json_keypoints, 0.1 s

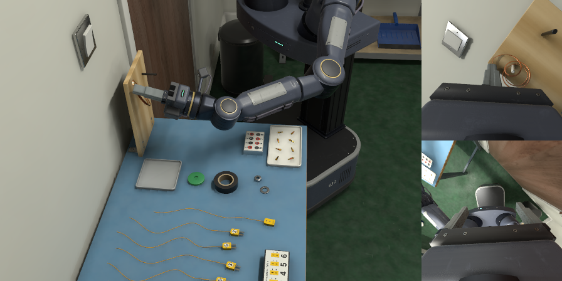R 374 -49 1225, 0 0 -100, 0 -100 0, 110. L 789 209 1030, 70 -64 31, -15 -55 -82, 0. Camera 1201 1126 1759, -41 -61 -68, -80 60 -5
{"right": {"points": [373.9, -49.0, 1345.1, 373.7, 15.8, 1225.0, 373.8, -114.2, 1225.2]}, "left": {"points": [705.0, 286.2, 993.4, 787.5, 203.3, 1022.1, 790.5, 214.4, 1038.5]}}

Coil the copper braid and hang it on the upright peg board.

{"right": {"points": [373.9, -49.1, 1345.0, 373.8, 15.8, 1225.0, 373.9, -114.2, 1225.1]}, "left": {"points": [705.0, 286.2, 993.4, 786.6, 200.0, 1017.2, 791.4, 217.7, 1043.4]}}
